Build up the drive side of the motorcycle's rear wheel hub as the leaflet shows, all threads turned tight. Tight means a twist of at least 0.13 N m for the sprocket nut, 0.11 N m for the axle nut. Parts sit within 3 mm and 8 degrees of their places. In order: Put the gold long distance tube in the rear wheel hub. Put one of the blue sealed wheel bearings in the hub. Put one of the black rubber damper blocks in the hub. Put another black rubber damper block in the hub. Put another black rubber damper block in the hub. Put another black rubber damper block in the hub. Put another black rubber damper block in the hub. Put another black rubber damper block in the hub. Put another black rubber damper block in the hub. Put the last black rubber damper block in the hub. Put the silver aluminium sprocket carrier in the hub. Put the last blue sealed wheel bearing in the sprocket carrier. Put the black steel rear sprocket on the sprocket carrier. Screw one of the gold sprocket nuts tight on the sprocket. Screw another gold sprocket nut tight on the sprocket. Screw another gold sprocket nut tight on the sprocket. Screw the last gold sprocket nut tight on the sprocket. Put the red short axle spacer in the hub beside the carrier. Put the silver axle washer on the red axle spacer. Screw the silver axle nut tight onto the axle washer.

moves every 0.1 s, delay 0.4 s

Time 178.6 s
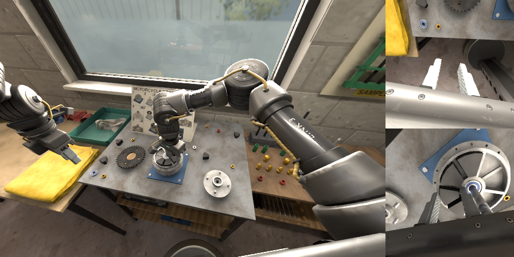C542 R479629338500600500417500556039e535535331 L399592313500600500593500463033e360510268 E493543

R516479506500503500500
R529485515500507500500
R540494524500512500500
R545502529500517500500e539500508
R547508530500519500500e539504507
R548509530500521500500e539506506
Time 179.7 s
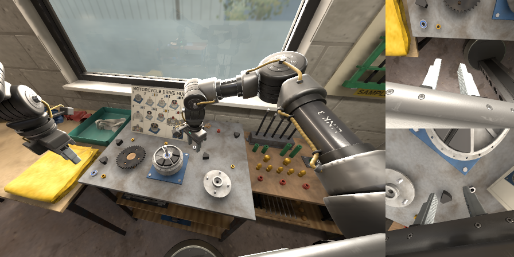C542 R507625355500600500443500582050e560533335 L399592313500600500593500463033e360510268 E493543

R547509530500524500500
R547509530500524500500
R546509530500523500500e519507498
R547509530501522500500
R547509530501522500500
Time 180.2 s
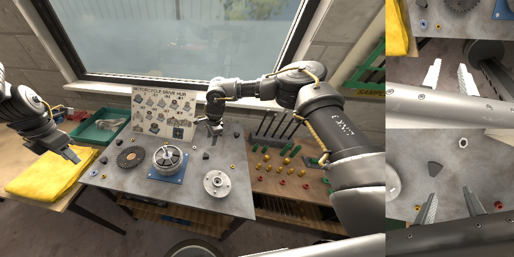C542 R530629370500600500479500598050e576538336 L399592313500600500593500463033e360510268 E493543

R547509529500521499500
R547510529500521499500
R544510529501519500500
R541512527501517500500
R530512520501511500500
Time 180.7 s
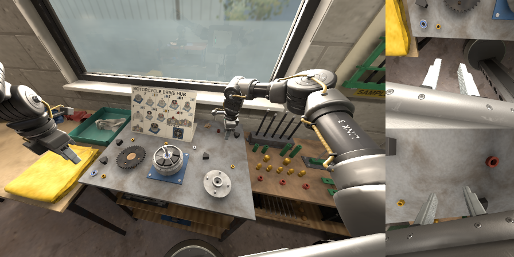C542 R553634384500600500517500598050e583544335 L399592313500600500593500463033e360510268 E493543

R518512511500507499500
R508507505
R502503502
hold
hold
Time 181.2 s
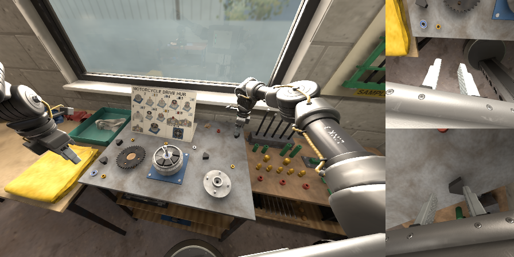C542 R570640395500600500541500591050e579552336 L399592313500600500593500463033e360510267 E493543

hold
R502496502
R502493504
R502497504
R501503502500499500500
R502505501
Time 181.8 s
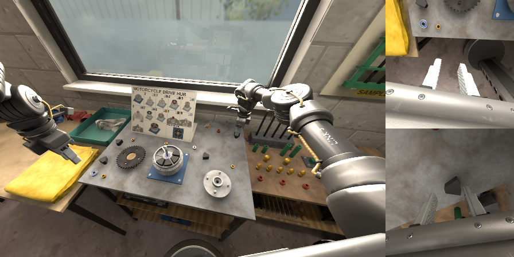C542 R571640396500600500542500591050e577553337 L399592313500600500593500463033e360510268 E493543

hold
hold
hold
R499505499
R499510499
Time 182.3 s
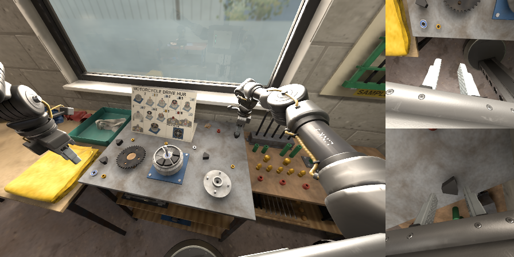C542 R572640397500600500541500591050e575554337 L399592313500600500593500463033e360510268 E493543

R500514499
R500514500
R500512500
R500509500
R500505500
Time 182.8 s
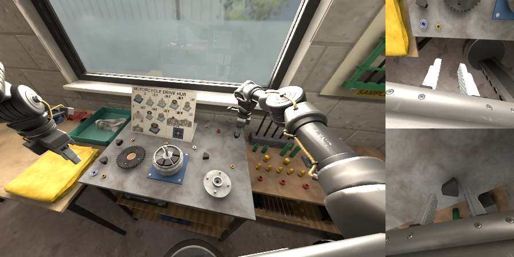C542 R572643397500600500541500591050e575556337 L399592313500600500593500463033e360510268 E493543

R500503500
hold
hold
hold
R500500500500500500460
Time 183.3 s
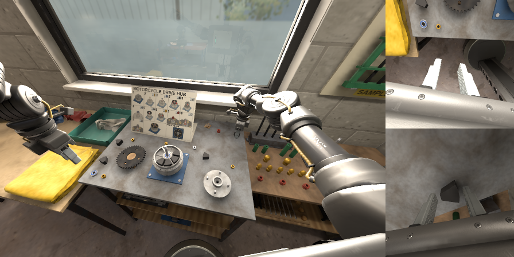C542 R572647397500600500541500591050e573560337 L399592313500600500593500463033e360510268 E493543

R500500500500500500460
R500500500500500500460
R500500500500500500460
R500500500500500500490
R500500500500500500490
R500500500500500500490
R500500500500500500490
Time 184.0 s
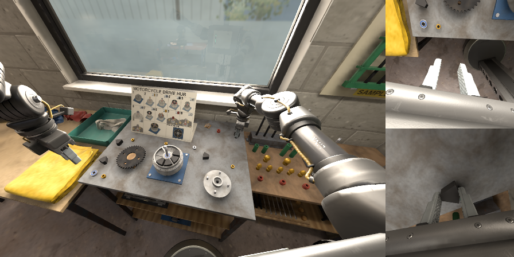C542 R572648397500600500541500591032e573560337 L399592313500600500593500463033e360510268 E493543

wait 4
R500498499
R498495498
R491491495
R480488491500501500500
R468485486
R459484481500502500500e509479499
